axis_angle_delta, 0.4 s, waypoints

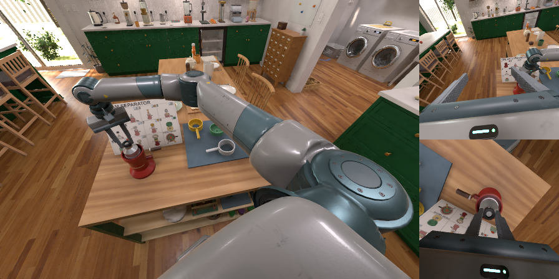R 683 22 230, 0 0 -100, 1 100 0, 35. L 562 323 616, 85 -23 -47, -28 -96 -3, 128. Base. Head -36 48. Camera 120 -44 722, 54 -39 -75, -59 -81 0

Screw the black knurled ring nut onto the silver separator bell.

right position: 0.1 0.1 -0.1; rotation: 0.00 0.00 -1.00 59.3; gripper: 2.5
left position: 0.0 0.0 0.0
base: 0.0 0.0 0.0
head: 0.1 -0.1
